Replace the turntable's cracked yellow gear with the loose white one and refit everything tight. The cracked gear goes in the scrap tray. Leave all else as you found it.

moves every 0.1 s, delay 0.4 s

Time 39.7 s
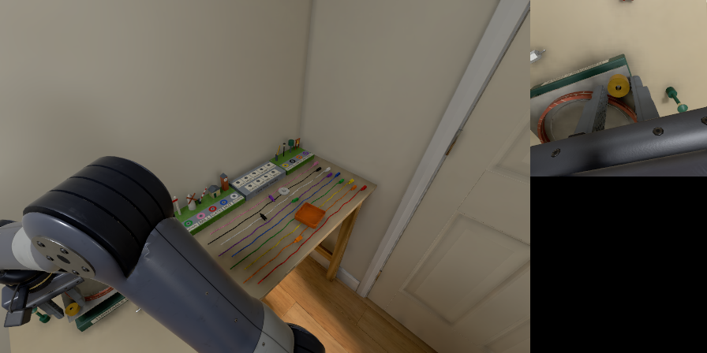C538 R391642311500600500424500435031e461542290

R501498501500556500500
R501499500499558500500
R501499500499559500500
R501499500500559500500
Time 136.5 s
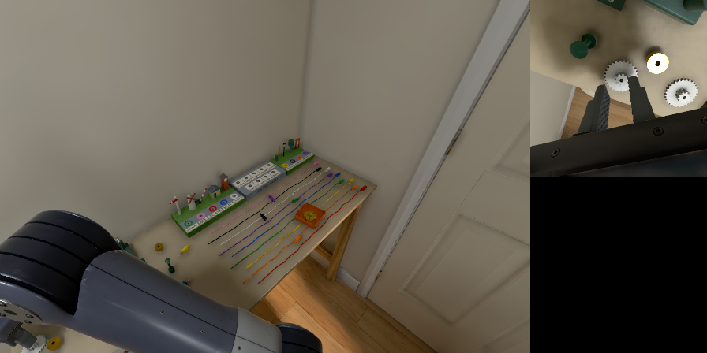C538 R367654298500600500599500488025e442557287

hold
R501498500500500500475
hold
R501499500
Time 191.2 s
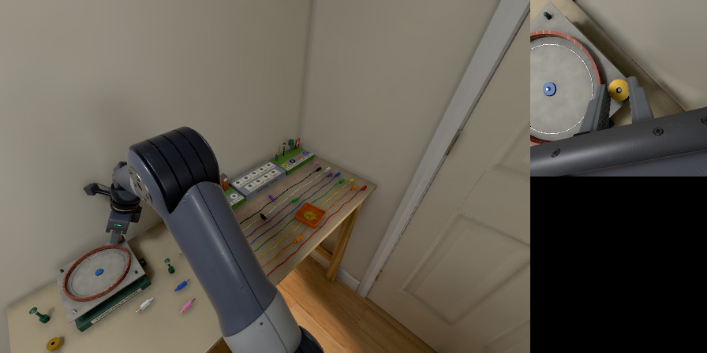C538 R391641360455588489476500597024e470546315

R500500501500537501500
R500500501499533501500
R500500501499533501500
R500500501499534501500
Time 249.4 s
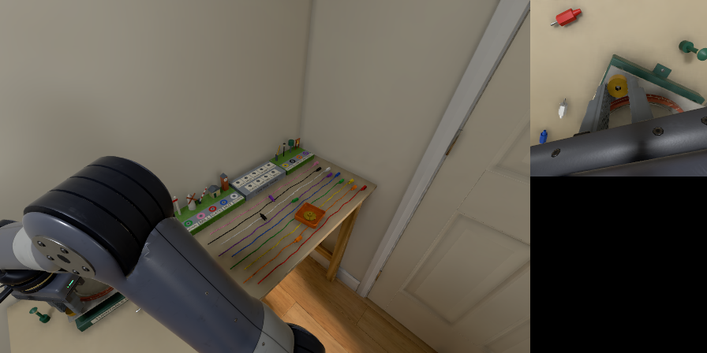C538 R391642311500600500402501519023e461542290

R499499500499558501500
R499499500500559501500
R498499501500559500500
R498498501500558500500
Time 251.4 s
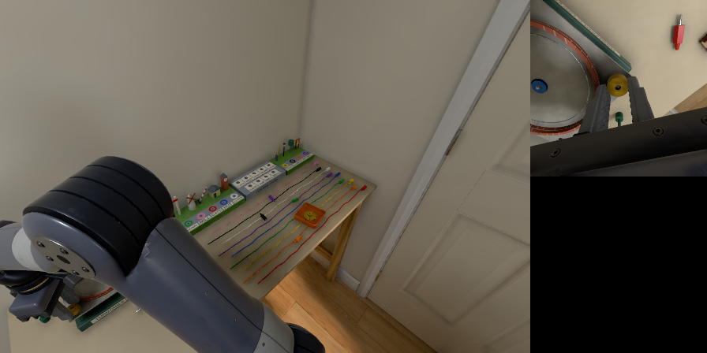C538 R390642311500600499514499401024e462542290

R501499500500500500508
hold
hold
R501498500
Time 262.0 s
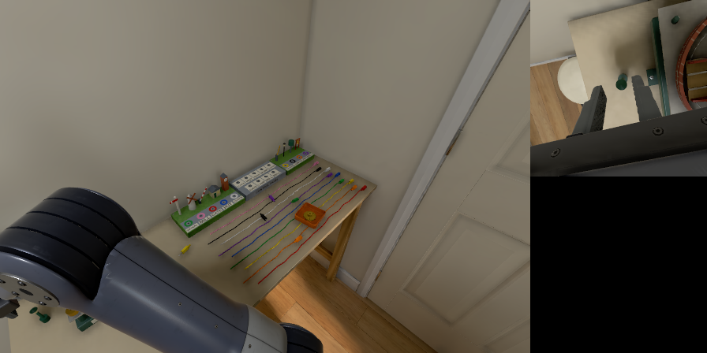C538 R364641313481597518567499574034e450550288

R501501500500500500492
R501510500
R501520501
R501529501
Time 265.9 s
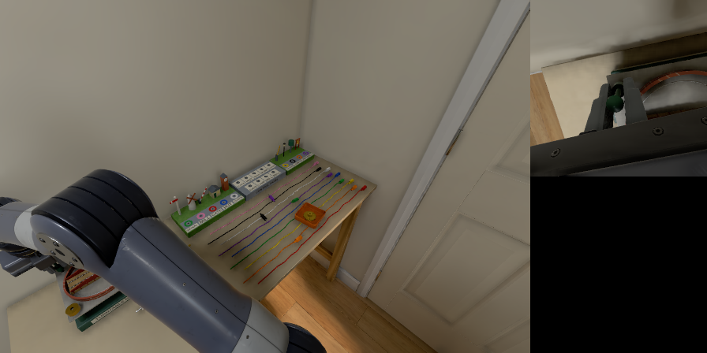C538 R366641336481597517567500575015e451552298

R501512500500500500500
hold
hold
R501506499
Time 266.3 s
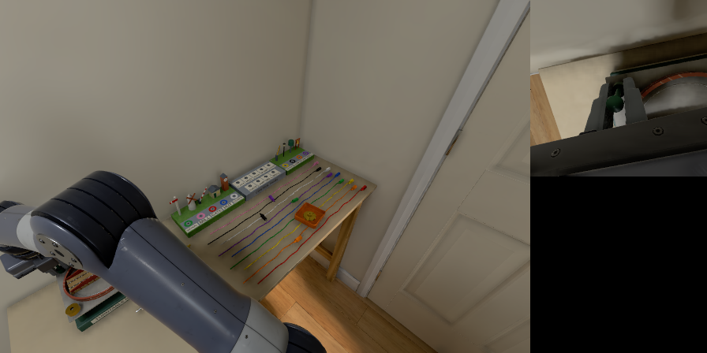C538 R366643337481597517567500575015e450553299

R501501499
R501499499
R501497499
hold
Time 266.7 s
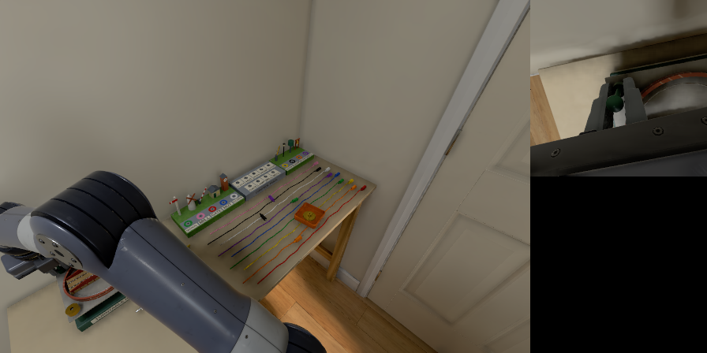C538 R366643337480596518567500575015e449553299

hold
R501498499
R501499499500500500511
hold
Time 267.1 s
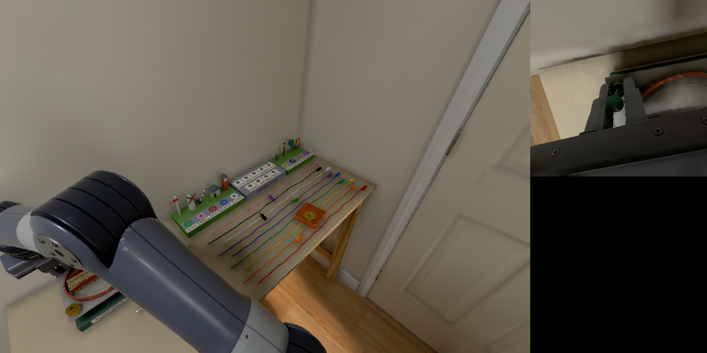C538 R366643336481597517567500575015e450553298

hold
hold
R501497501
R501487500
R502476500
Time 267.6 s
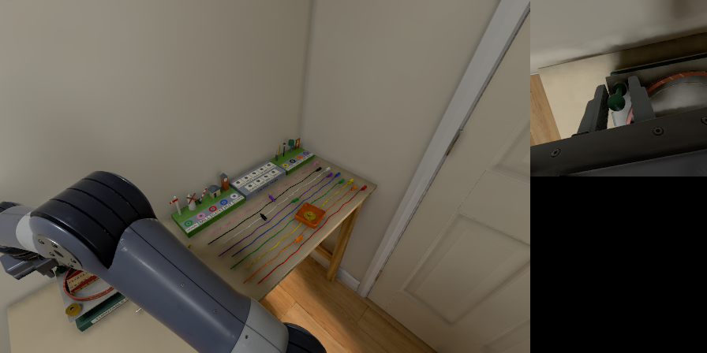C538 R366643336481597517567499574026e450553298

R502470500
R501469500
R501469500
R504472500500500500508
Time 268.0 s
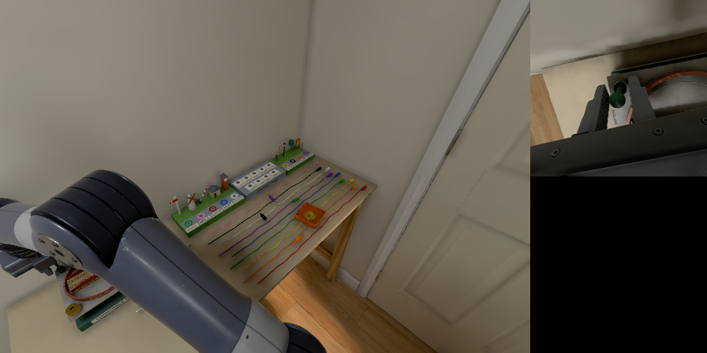C538 R366639336481597517567499574026e451552298

R515482502499499499500
R529493503498498498500
R541502505497497497500
R548508506496496496500
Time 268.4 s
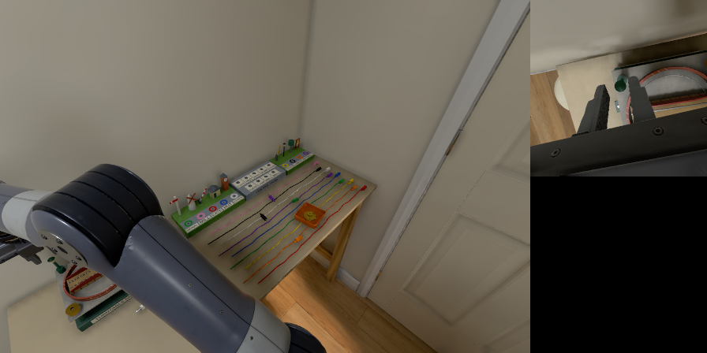C538 R366626336481597517567499575026e454549297

R549512506496496496500
R550513506497497496500
R549514506497497495500
R549515506497496495500
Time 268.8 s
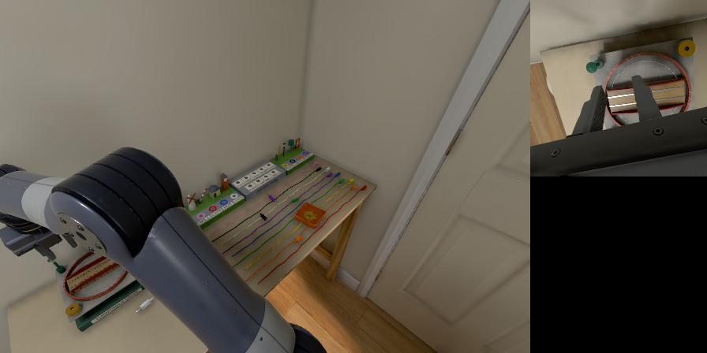C538 R380625338484598513564500577034e462543297

R549516506497496495500
R549515506497497495500
R547516506497497495500
R547516506497497495500
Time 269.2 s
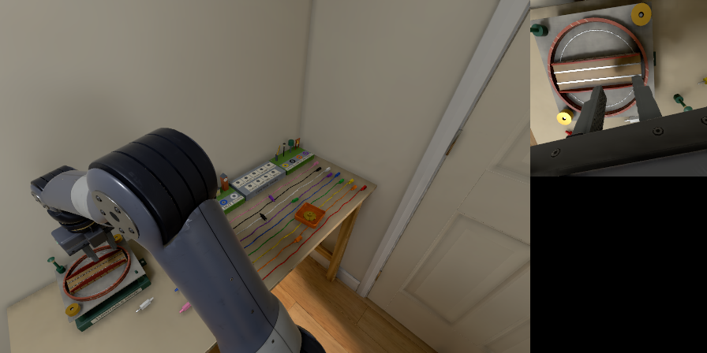C538 R401631340490599507560500580034e472538297

R539513504498497496500
R529509503499498497500
R516505502
hold
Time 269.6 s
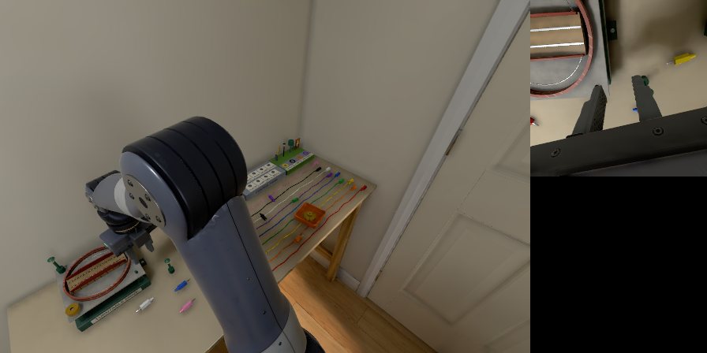C538 R423638342497600502555500583034e480535297

hold
hold
hold
R501500500
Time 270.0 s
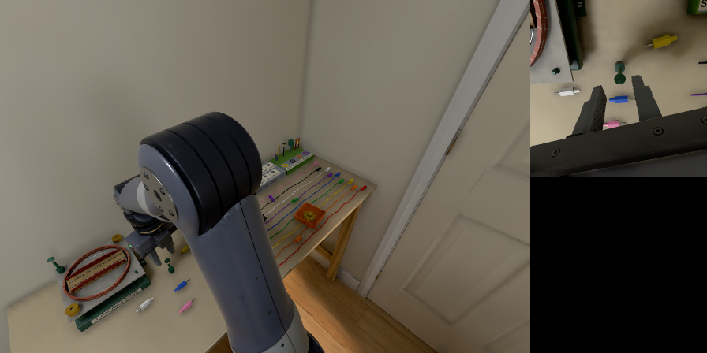C538 R433642343500600500553500585034e484534298

hold
R500500501
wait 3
R501509500500499500492
R501519500
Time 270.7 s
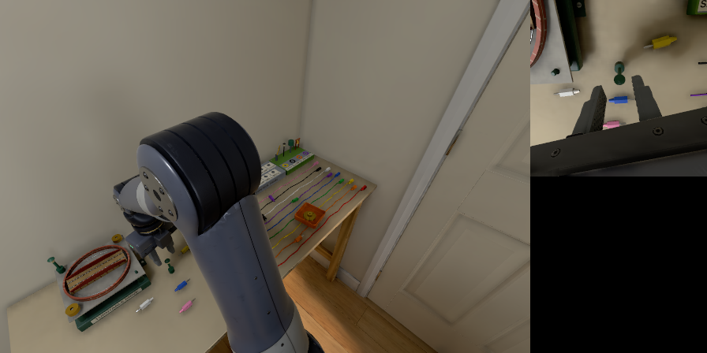C538 R433642344500600500553500585034e484534298

R501529501
R501533501
R501529500
R501519499
R501510499
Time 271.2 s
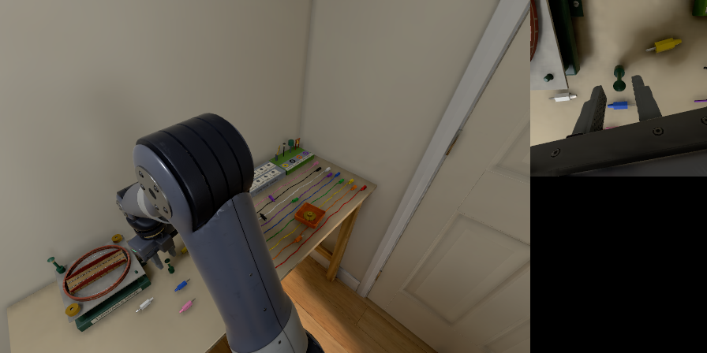C538 R433648344500600500552500585034e482535300

hold
hold
R500499500500500500474
hold
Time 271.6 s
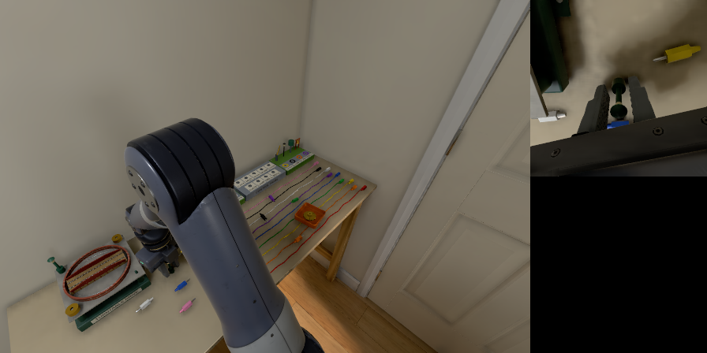C538 R433659344500600500552500585026e476538305

hold
hold
hold
hold
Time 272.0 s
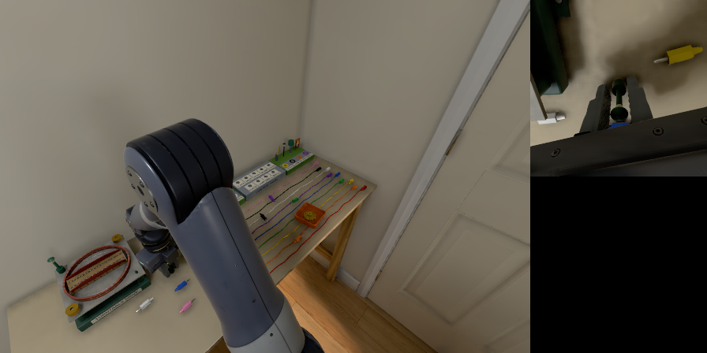C538 R433659344500600500552500585018e476539305

R501487500
R500473499
R494462496
R486459491
R475464485
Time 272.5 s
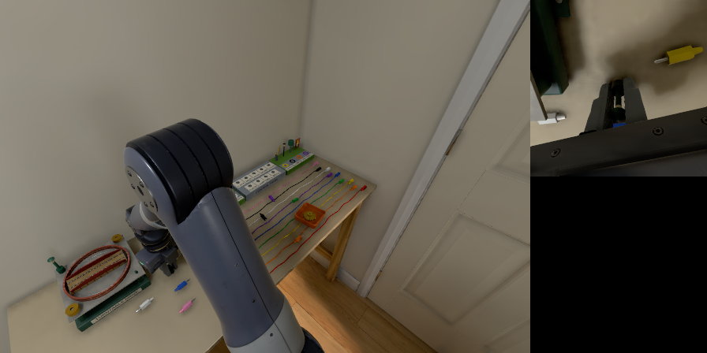C538 R433659344501600500552500585015e476539305

R467475480
R470491482
R479503487
R489505493499500501500
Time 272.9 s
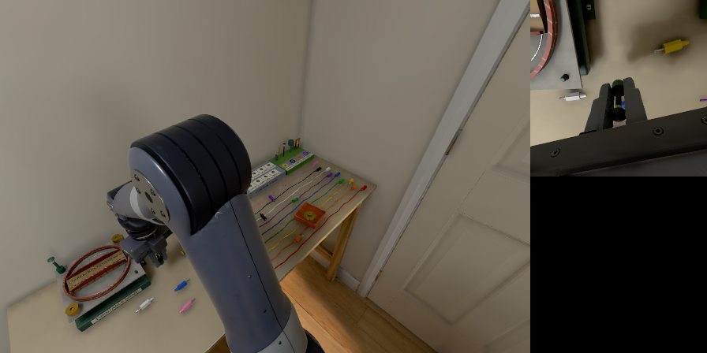C538 R428642341500600501553499585015e481535299

hold
hold
R501499500
hold
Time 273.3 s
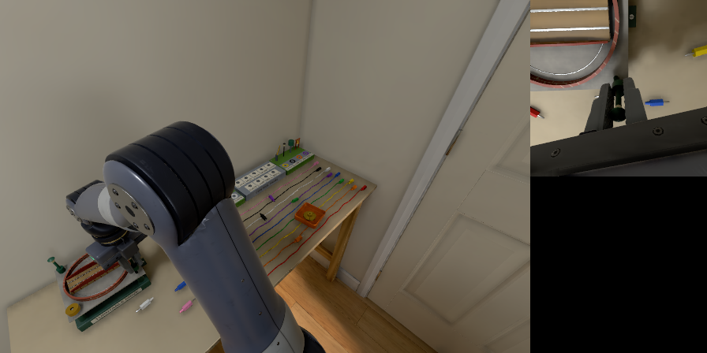C538 R416639334501600500552499585015e477536296

R501502501
R501504502
R501505501
R501504500
R501505500
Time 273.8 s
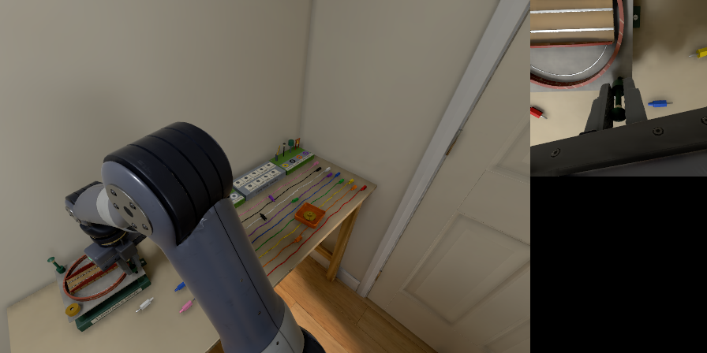C538 R416639334500600500553500585015e477536296

R501507500
R501508500
R501508500
R501510500
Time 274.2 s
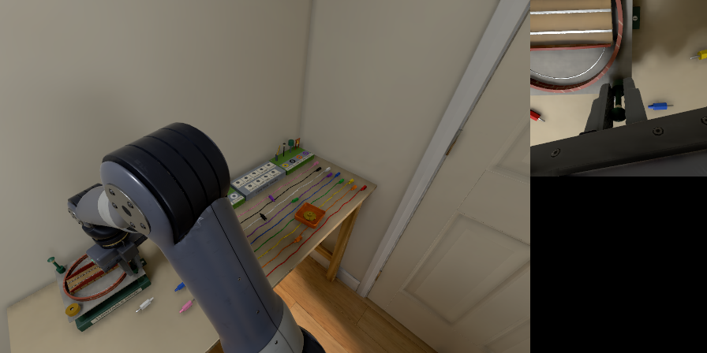C538 R416641335500600500553500585015e476536297

R501512500
R501512500
hold
hold
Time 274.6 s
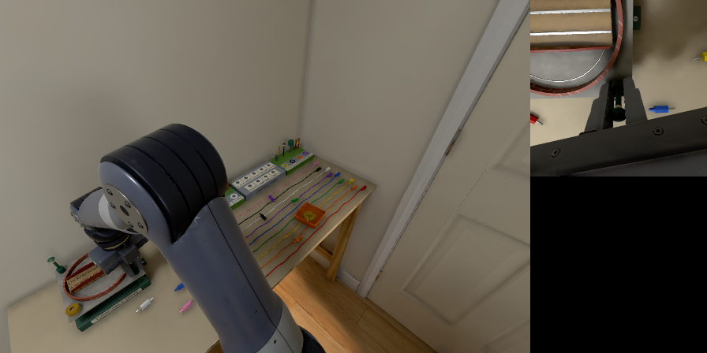C538 R416644335500600500552500585015e475537298

R501506500
R501501500
R501498500
R501497500
hold
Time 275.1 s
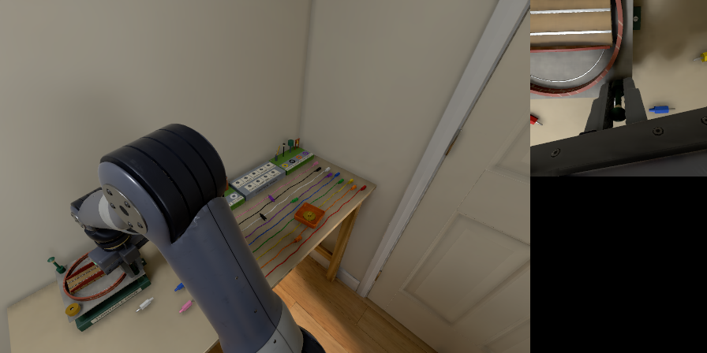C537 R416644335500600500552500585015e474537298

hold
R501498500
R501499500500500500511
hold
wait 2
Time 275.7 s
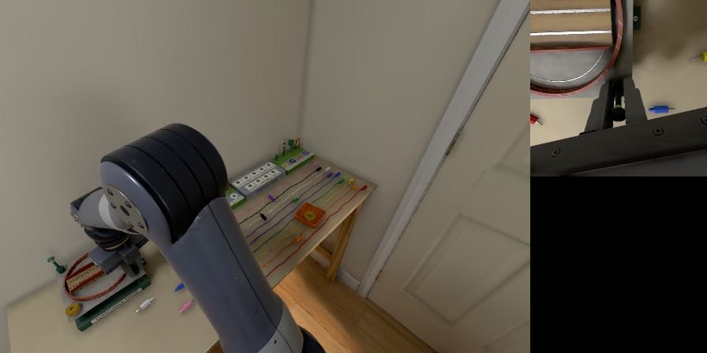C538 R416643335500600500552500585015e475537297

R501498500
R501487500
R501475500
R501469500
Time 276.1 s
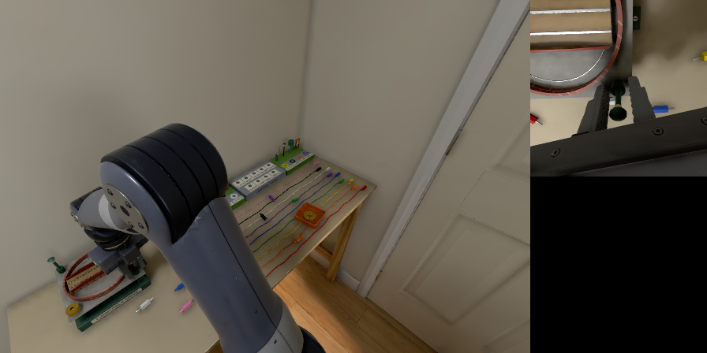C538 R416643335500600500552500585026e475537297

R501467500
R502467499
R503465497500500500540
R512463488500500500540
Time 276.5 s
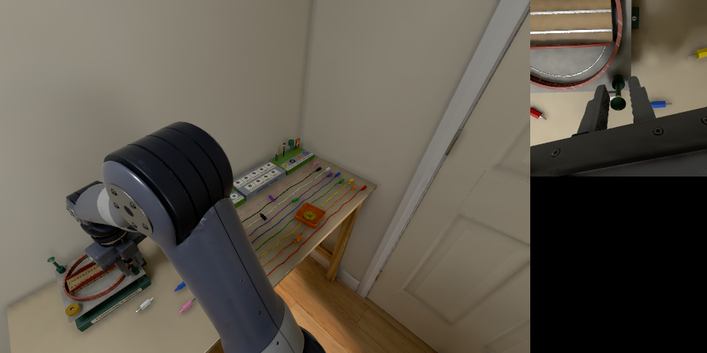C538 R416638335500600500552500585026e477535296

R521465479500500500540
R522472477500500500540
R518482481500500500534
R510492490
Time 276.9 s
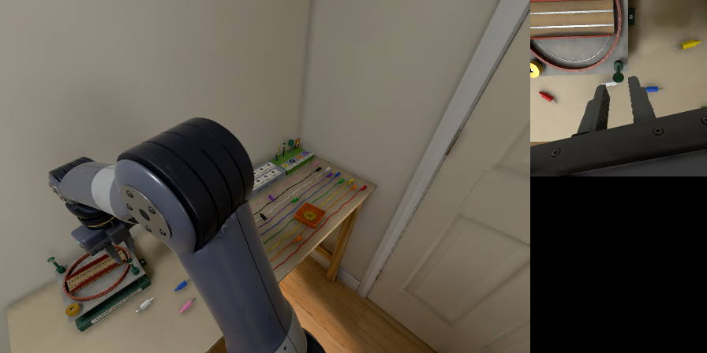C538 R417623334500600500553500585027e483533292

hold
hold
hold
R501500500
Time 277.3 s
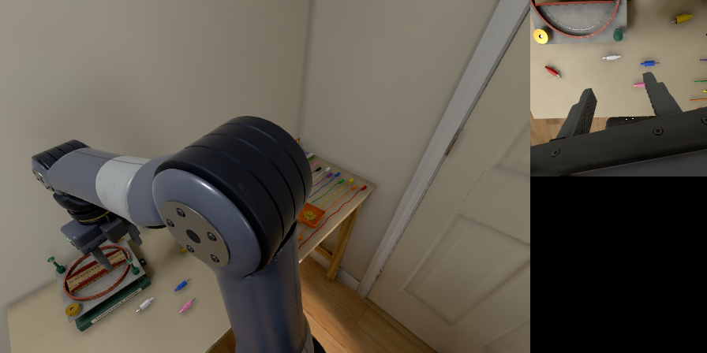C538 R425611325500600501553500585063e495529284

hold
hold
hold
hold
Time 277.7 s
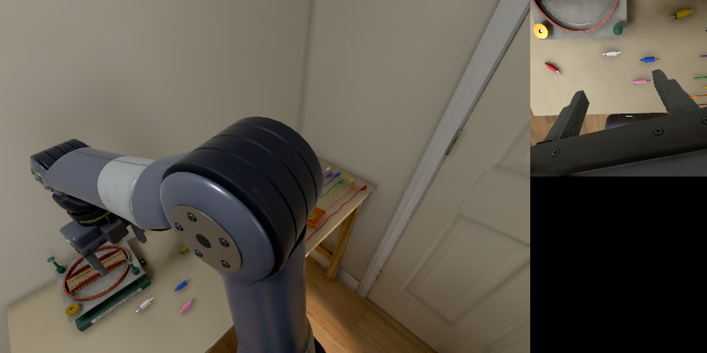C538 R425610325500600501553500585079e496529284

hold
hold
hold
hold
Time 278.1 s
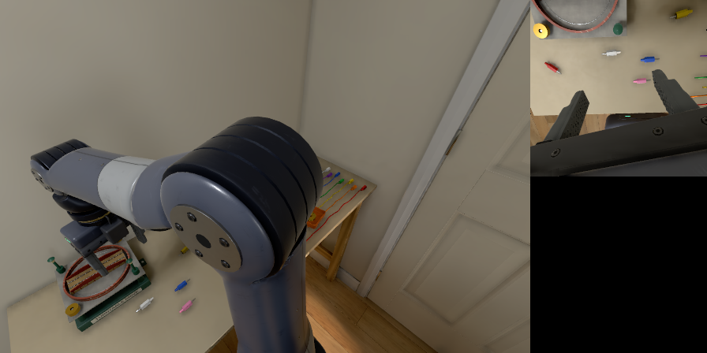C538 R425610325500600501553500585079e496529284

hold
hold
hold
hold
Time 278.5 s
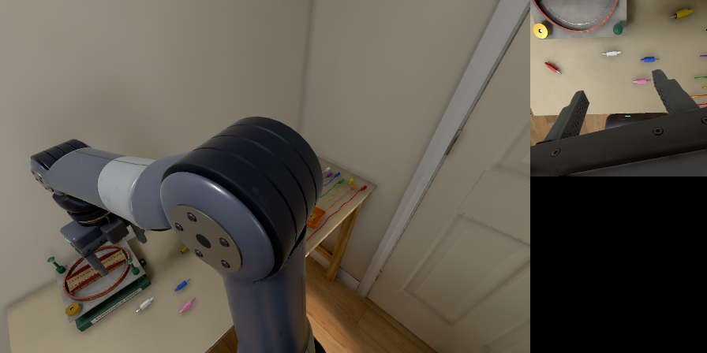C538 R425610325500600501553500585079e496529284

done
